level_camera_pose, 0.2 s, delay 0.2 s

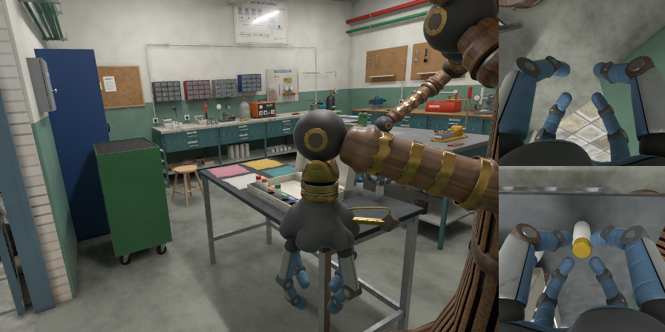R 637 489 1429, 0 100 0, -26 0 -97, 44, tips 0 -33 177, 31 0 177, 0 31 177, -31 0 177. L 105 360 458, 0 100 0, 48 0 -88, 56, tips 0 37 179, 38 0 179, 0 -38 179, -38 0 179. Base. Camera 590, -1 26 97, 100 5 0
R659622607500600500474500403044t500500500i500500500m500500500r500500500 L526590364500600500548500412056t500500500i500500500m500500500r500500500 B500500500

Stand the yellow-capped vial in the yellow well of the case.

R659625608500600500474500403040t500503499i494500498m500494498r506500498 Lt500501500i501500500m500501500r499500500
